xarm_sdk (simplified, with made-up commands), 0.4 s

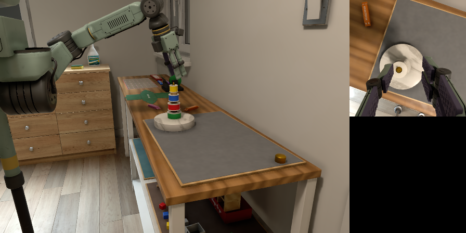R 684 212 226, 35 10 -93, 29 -96 1, 46. Base. Camera 382 -722 369, 29 91 -31, 95 -31 -2
arm.set_servo_cartesian([683.7, 212.1, 226.1, 179.6, -21.2, 17.2])
arm.set_gripper_position(326)
base.move(0.0, 0.0, 0.0)

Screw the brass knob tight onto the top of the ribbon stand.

arm.set_servo_cartesian([725.8, 127.0, 205.4, 178.0, -16.4, 29.0])
